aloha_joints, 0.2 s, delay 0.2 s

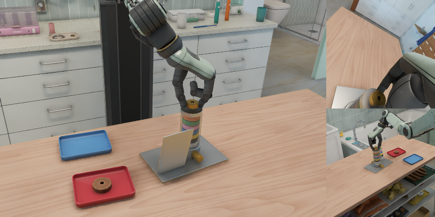R joints 9 50 48 37 -93 -82, 758 16 1027, 0 0 -100, 23 97 0, 14, tips 19 32 148, 21 77 150, 8 53 84, -13 48 75. Torso joints 769. Camera 1489 -292 1438, -84 26 -48, 28 96 3
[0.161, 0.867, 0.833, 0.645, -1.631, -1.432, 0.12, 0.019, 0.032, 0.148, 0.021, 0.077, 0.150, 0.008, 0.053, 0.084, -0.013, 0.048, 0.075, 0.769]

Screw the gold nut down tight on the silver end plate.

[0.150, 0.687, 1.179, 0.550, -1.518, -0.975, 0.00, 0.022, 0.046, 0.145, 0.023, 0.064, 0.146, 0.008, 0.053, 0.078, -0.013, 0.049, 0.071, 0.769]
